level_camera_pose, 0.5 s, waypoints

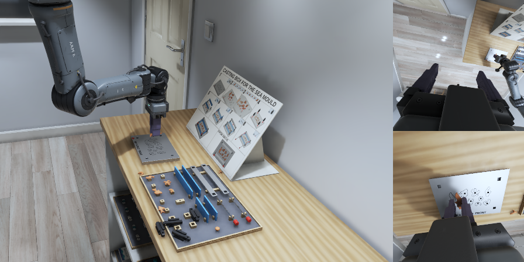R -110 605 1205, 0 100 -1, 41 -1 -91, 17. L -208 110 1576, 0 100 0, 40 0 -91, 94. Base. Camera 665, 3 44 90, 100 -8 0
R473651551500600499541499409017 L448528644500600500540500409094 B500500500

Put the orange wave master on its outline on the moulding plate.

R471654557500600499541499409014 L448528644500600500540500408094
